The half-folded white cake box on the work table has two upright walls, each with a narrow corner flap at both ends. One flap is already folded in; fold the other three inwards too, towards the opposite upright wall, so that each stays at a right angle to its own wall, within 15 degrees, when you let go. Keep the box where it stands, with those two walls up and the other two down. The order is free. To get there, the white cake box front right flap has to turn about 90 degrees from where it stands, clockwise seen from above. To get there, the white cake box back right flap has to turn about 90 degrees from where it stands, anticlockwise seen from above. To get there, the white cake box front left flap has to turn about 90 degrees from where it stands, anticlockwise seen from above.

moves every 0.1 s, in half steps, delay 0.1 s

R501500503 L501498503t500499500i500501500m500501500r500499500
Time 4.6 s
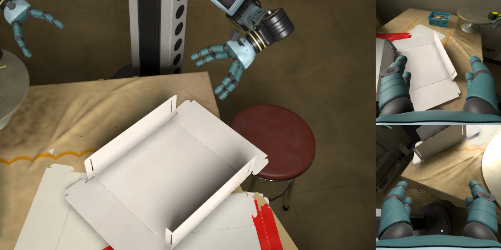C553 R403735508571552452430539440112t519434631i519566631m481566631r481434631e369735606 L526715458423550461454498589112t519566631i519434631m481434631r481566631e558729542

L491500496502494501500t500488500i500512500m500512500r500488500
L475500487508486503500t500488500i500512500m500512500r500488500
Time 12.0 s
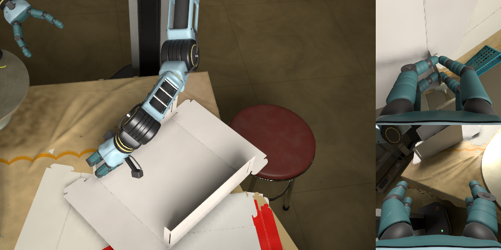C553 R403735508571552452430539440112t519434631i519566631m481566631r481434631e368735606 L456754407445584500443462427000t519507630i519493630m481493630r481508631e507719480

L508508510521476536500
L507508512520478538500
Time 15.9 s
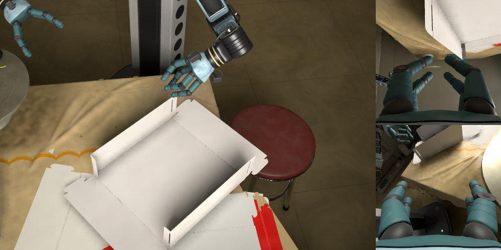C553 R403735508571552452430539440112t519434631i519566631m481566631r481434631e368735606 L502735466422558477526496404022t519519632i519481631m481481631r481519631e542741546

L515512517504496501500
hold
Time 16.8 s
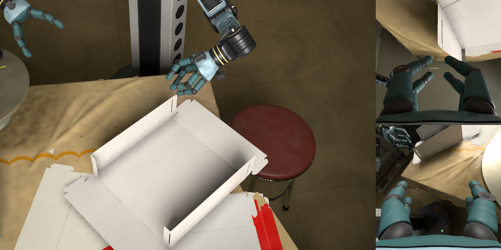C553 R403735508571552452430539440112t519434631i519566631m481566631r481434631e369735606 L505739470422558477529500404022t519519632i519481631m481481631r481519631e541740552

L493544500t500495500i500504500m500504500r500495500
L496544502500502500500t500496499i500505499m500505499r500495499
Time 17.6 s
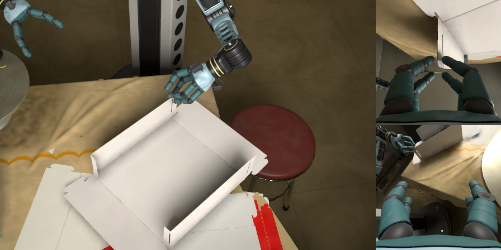C553 R403735508571552452430539440112t519434631i519566631m481566631r481434631e368735606 L503749470421557478526500404012t519514631i519485631m481485631r481515631e539741554

Lt500495500i500505500m500504500r500495500
Lt500495500i500505500m500504500r500496500
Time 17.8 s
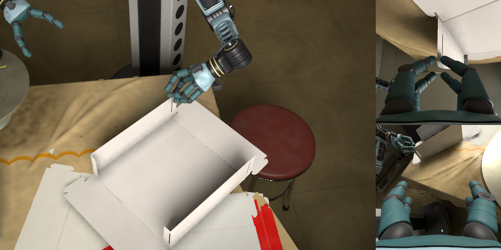C553 R403735508571552452430539440112t519434631i519566631m481566631r481434631e368735606 L503749470421558478526500404005t519510631i519489631m481489631r481512631e539741554

Lt500495500m500504500r500496500
Lt500499500i500505500m500504500r500496500
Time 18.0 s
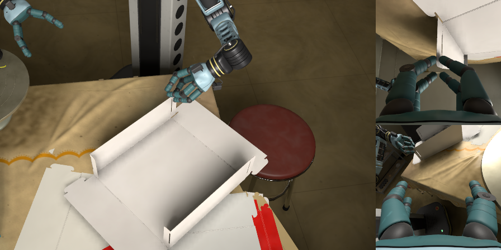C553 R403735508571552452430539440112t519434631i519566631m481566631r481434631e368735606 L503749470421558478526500404001t519508631i519491631m481491631r481509631e539741554

Lt500501500i500500499m500504501r500496501
Lt500497499i500503499m500501500r500499500
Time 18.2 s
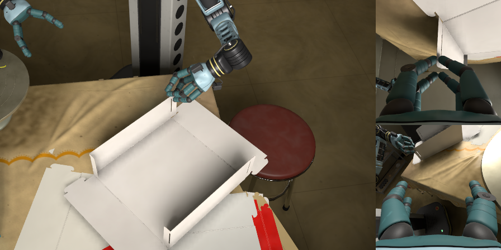C553 R403735508571552452430539440112t519434631i519566631m481566631r481434631e368735606 L503749470421558478526500404000t519508632i519492632m481493631r481507631e539741554

Lt500493497i500507497m500506497r500494497
Lt500490496i500512495m500510494r500490494
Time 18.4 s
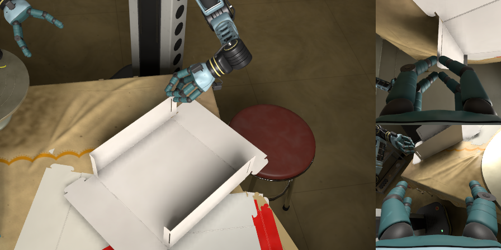C553 R403735508571552452430539440112t519434631i519566631m481566631r481434631e368735606 L503749470421558478526500404000t519507631i519492631m481493632r481507632e539741554

L501498503500502500500t500491496i500513494m500511494r500489494
L503498499498516499500i500513494m500511494r500489494
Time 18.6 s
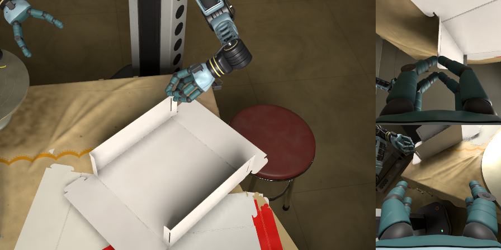C553 R403735508571552452430539440112t519434631i519566631m481566631r481434631e368735606 L503749470421558478526500404000t519505631i519493631m481494630r481506630e539741554

L504498498495530497500
L505498493493542495500e554480442
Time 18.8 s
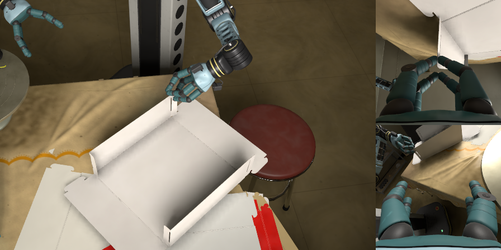C553 R403735508571552452430539440112t519434631i519566631m481566631r481434631e368735606 L503749470421558481522500403000t519505631i519493631m481494630r481506630e539741554

L505500493495548494500e565470438
L505498493495550494500e573458436
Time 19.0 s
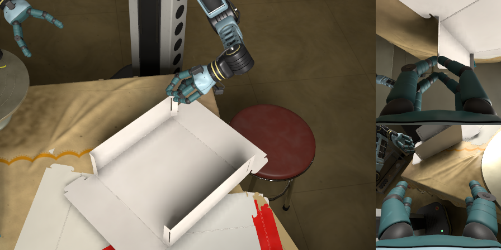C553 R403735508571552452430539440112t519434631i519566631m481566631r481434631e368735606 L504749470420559490510497401000t519505631i519493631m481494630r481506630e543740549

L503498495493550495500e567456434
L502498494492548494500e566448436
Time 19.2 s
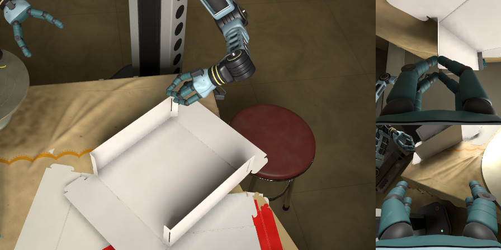C553 R403735508571552452430539440112t519434631i519566631m481566631r481434631e369735606 L504749469420560501496496400000t519505631i519493631m481494630r481506630e549737544

L501498496491548496500e556450436
L499498497491548496500e551442436
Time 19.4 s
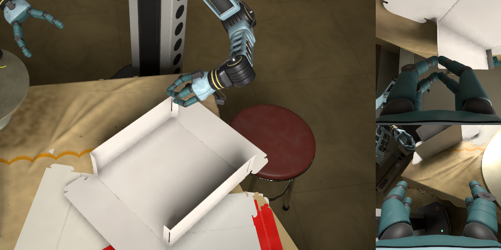C553 R403735508571552452430539440112t519434631i519566631m481566631r481434631e369735606 L504749469422561511482494402000t519505631i519493631m481494630r481506630e554733539

L499498497492548497500
L499498497492548497500e532450435
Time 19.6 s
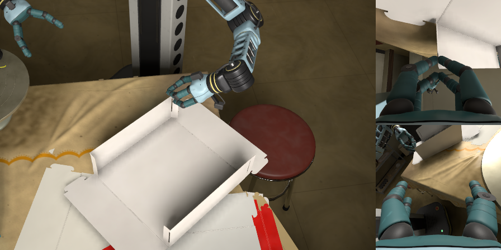C553 R403735508571552452430539440112t519434631i519566631m481566631r481434631e368735606 L504749469424562520468492406000t519505631i519493631m481494630r481506630e558729533

L498498499491548499500e528446434
L498500499489548498500
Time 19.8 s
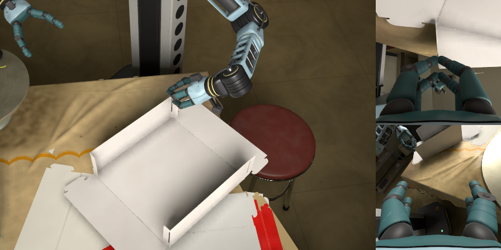C553 R403735508571552452430539440112t519434631i519566631m481566631r481434631e369735606 L504749468428563529456490411000t519505631i519493631m481494630r481506630e561725528

L498500499489548498500e518444435
L498500499491548499500e514442434
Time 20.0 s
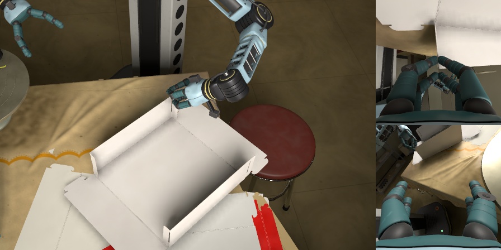C553 R403735508571552452430539440112t519434631i519566631m481566631r481434631e369735606 L504749468433564537444488418000t519505631i519493631m481494630r481506630e563720522

L498498499490548500500
L498498499492548502500e506436434
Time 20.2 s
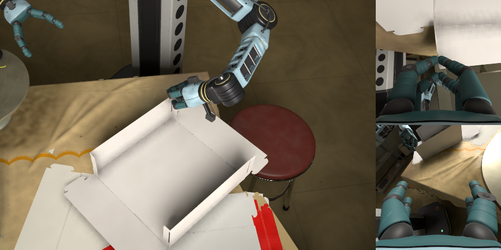C553 R403735508571552452430539440112t519434631i519566631m481566631r481434631e369735606 L504749468439565544433487427000t519505631i519493631m481494630r481506630e564716517

L498498499491548503500
L498498499491548503500
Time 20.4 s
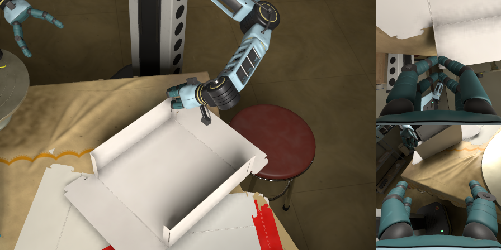C553 R403735508571552452430539440112t519434631i519566631m481566631r481434631e369735606 L504749468445566551424484437000t519505631i519493631m481494630r481506630e565711512

L498500499491546503500t500494497i500509495m500508496r500492496e490448444
L500500500493534500500t500498499i500503499m500503499r500497499
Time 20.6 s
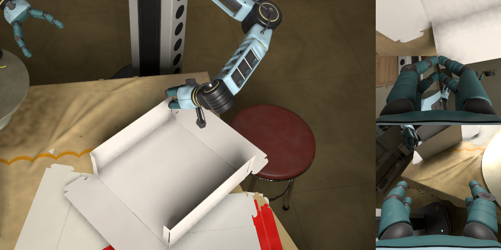C553 R403735508571552452430539440112t519434631i519566631m481566631r481434631e368735606 L504749468452567556416482449000t519505631i519493631m481494630r481506630e565706507

Lt500501500i500499500m500499500r500501500
Lt500503500i500497500m500497500r500503500
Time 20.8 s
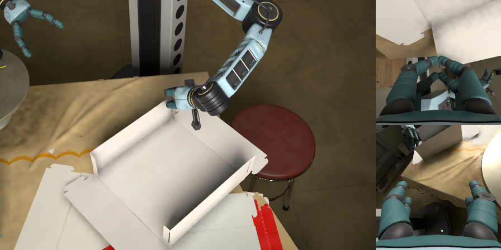C553 R403735508571552452430539440112t519434631i519566631m481566631r481434631e368735606 L504750468458568560411481458000t519506631i519493631m481494630r481506630e564702502

Lt500505500i500495500m500495500r500505500
Lt500508500i500492500m500494500r500506500
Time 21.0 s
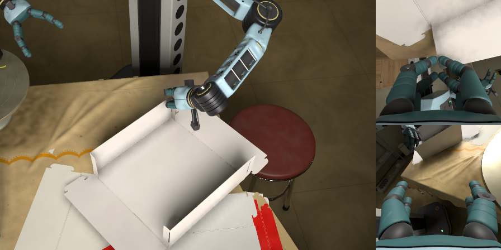C553 R403735508571552452430539440112t519434631i519566631m481566631r481434631e368735606 L504750468459568560410481460001t519508631i519491631m481492630r481508630e563701501

Li500494500m500494500r500506500
hold
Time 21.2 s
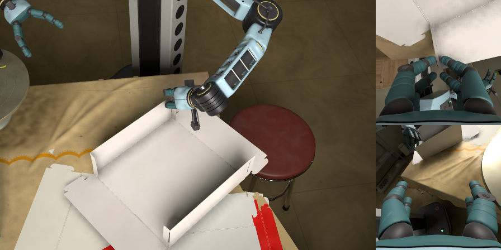C553 R403735508571552452430539440112t519434631i519566631m481566631r481434631e368735606 L504750468459568560411481459010t519513631i519487631m481489630r481512630e563701501

Lt500501500i500499500
Lm500499501r500501501
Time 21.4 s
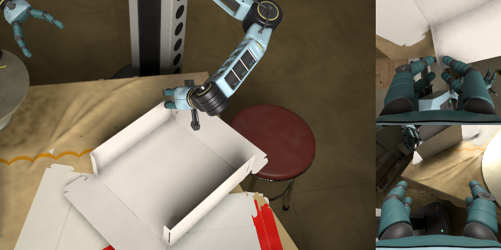C553 R403735508571552452430539440112t519434631i519566631m481566631r481434631e369735606 L504750468458568560411481459014t519515631i519485631m481486630r481514630e563701501

Lm500499501
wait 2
L502484504t500504500i500496500m500496500r500504500
L506468502
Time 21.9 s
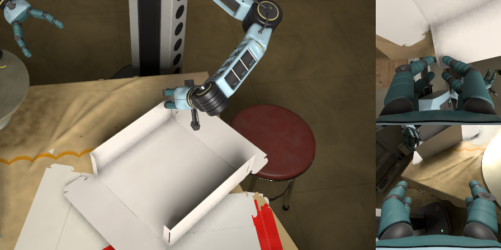C553 R403735508571552452430539440112t519434631i519566631m481566631r481434631e369735606 L504750468458568560411481459014t519515631i519485631m481485631r481515631e563701501

L510448500499500502500
L511436495497500501500e506486502
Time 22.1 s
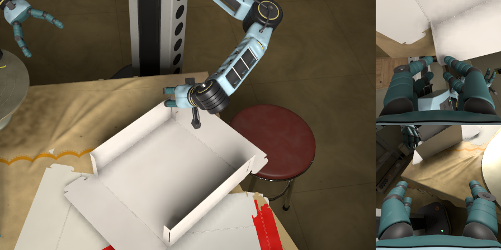C553 R403735508571552452430539440112t519434631i519566631m481566631r481434631e369735606 L505747468458569560411481459020t519518631i519482631m481482631r481518631e564701502

L518440488484502499500e510484507
L525452478468504497500
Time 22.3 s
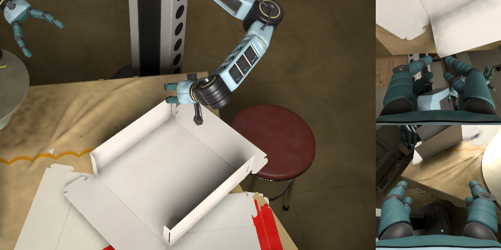C553 R403735508571552452430539440112t519434631i519566631m481566631r481434631e369735606 L506742467458569559411480459022t519519631i519481631m481481631r481519631e564701503

L536466469456506497500e514496522
L542474463450506495500e514504526
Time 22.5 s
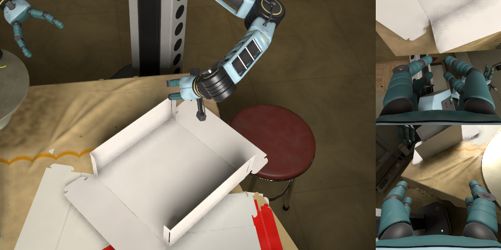C553 R403735508571552452430539440112t519434631i519566631m481566631r481434631e368735606 L508738465459575552410477462022t519519631i519481631m481481631r481519631e565700504

L548480458451506493500
L553482454450506492500
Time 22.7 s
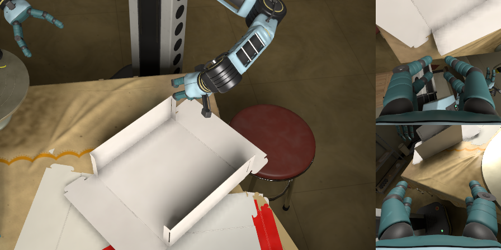C553 R403735508571552452430539440112t519434631i519566631m481566631r481434631e368735606 L511736461461582542409473467022t519519631i519481631m481481631r481519631e566700506

L559486449451506493500
L563490446448508494500
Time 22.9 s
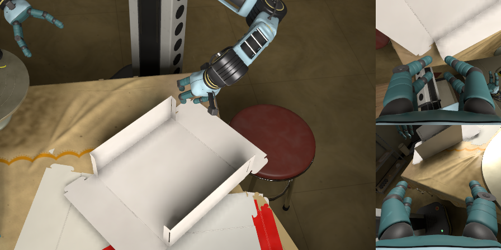C553 R403735508571552452430539440112t519434631i519566631m481566631r481434631e368735606 L516735457463588531408471472022t519519631i519481631m481481631r481519631e567702508

L566494443448508494500
L569498441448506494500
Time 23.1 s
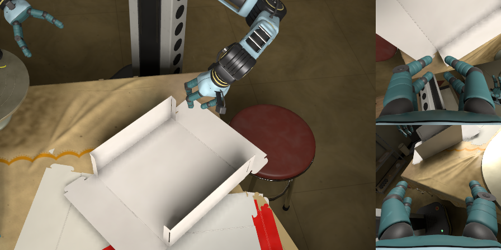C553 R403735508571552452430539440112t519434631i519566631m481566631r481434631e368735606 L521734452464592519408468479022t519519631i519481631m481481631r481519631e568703510

L572500438448506494500
L573502439448506494500
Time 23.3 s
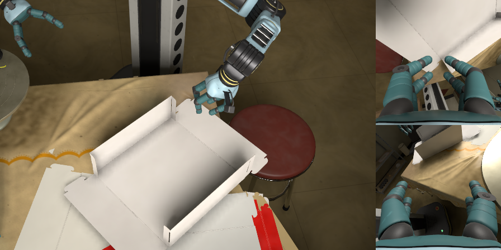C553 R403735508571552452430539440112t519434631i519566631m481566631r481434631e368735606 L527734447466594506407467485022t519519631i519481631m481481631r481519631e568705512

L573504439448506494500
L573506439448506494500
